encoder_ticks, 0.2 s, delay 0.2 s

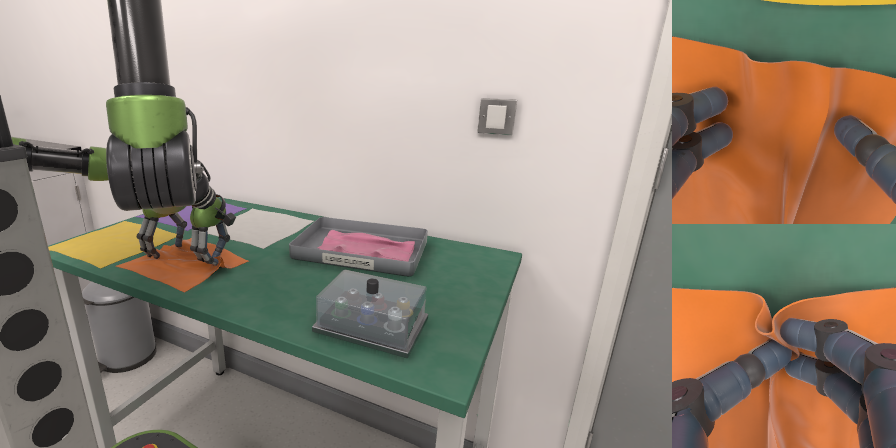R joints -49 -21 104 -34 -57 -122, 305 -39 32, 0 0 -100, -100 -5 0, 0, tips 0 -4 142, 12 7 144, -12 7 145. L joints -30 -29 107 -28 -47 -134, 301 138 21, -1 0 -100, 100 5 -1, 62, tips 0 39 145, 12 -41 147, -12 -39 147. Torso joints 758. Base. Camera -320 -807 469, 78 52 -35, 55 -83 0
1488,1808,3230,1667,1394,663,0,0,-4,142,12,7,144,-12,7,145,1711,1714,3268,1731,1514,526,62,0,39,145,12,-41,147,-12,-39,147,758,0,0,2048

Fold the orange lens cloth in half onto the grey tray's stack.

1488,1808,3229,1666,1395,663,0,0,12,133,12,-6,138,-12,-7,138,1713,1714,3271,1733,1512,522,48,0,30,145,12,-32,146,-12,-30,146,758,0,0,2048
